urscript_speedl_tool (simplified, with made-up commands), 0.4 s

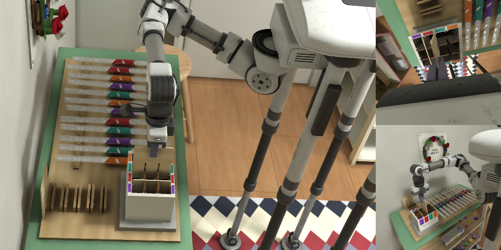R 55 1134 1074, 1 100 1, -6 -1 100, 2. Base. Camera 1366, 9 69 72, 99 -13 0

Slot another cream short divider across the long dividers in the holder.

speedl(in_tool([0.001, -0.001, 0.171, 0.00, 0.00, 0.00]), a=5)
rq_move(254)
set_base([0.000, 0.000, 0.000])
